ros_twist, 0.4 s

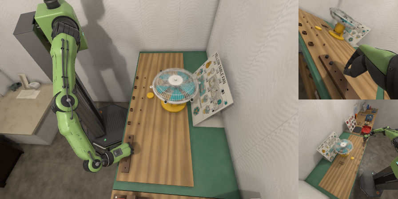R 179 -646 62, 30 13 -95, 94 15 31, 1, tips 15 35 125, 16 59 126, 6 44 67, -10 42 59. Base. Camera 238 -970 887, 16 59 -79, 94 -34 -7

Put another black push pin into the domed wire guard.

twist: {linear: {x: -0.010, y: 0.014, z: 0.002}, angular: {x: 0.51, y: 0.10, z: -0.42}}
gripper: {position: 0.000}
thumb: {thumb_x: 0.000, thumb_y: 0.000, thumb_z: 0.000}
index: {index_x: 0.000, index_y: 0.000, index_z: 0.000}
middle: {middle_x: 0.000, middle_y: 0.000, middle_z: 0.000}
ring: {ring_x: 0.000, ring_y: 0.000, ring_z: 0.000}
cmd_vel: {linear: {x: 0.000, y: 0.000}, angular: {z: 0.000}}
